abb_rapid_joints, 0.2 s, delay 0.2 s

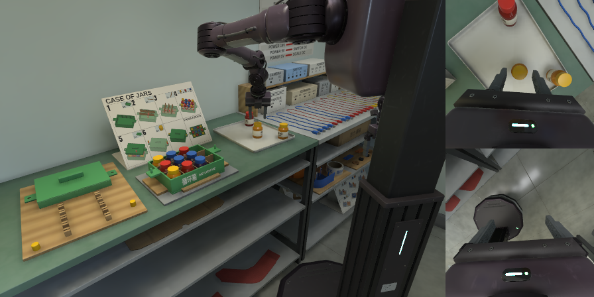R joints -32 -3 6 117 -8 -85 1, 285 -245 804, 0 0 -100, 0 -100 0, 110. L joints 77 48 -100 93 -51 -19 -66, 557 207 912, 34 -9 -94, -25 -97 0, 55. Torso joints 829. Base. Camera -658 542 1349, 89 -12 -43, -15 -99 -4
T_ROB_R: MoveAbsJ [-31.9,-3.1,6.3,117.2,-7.6,-85.0,0.6], vmax, fine, tool0;
T_ROB_R: g_MoveTo 110.0;
T_ROB_L: MoveAbsJ [76.7,48.0,-100.1,93.0,-51.3,-19.3,-65.6], vmax, fine, tool0;
T_ROB_L: g_MoveTo 54.6;
Set_torso [828.8];
Set_base [0.0,0.0,0.0];

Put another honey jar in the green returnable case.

T_ROB_L: MoveAbsJ [74.0,46.1,-101.1,89.5,-48.3,-19.6,-67.4], vmax, fine, tool0;
Set_base [0.0,0.1,0.0];
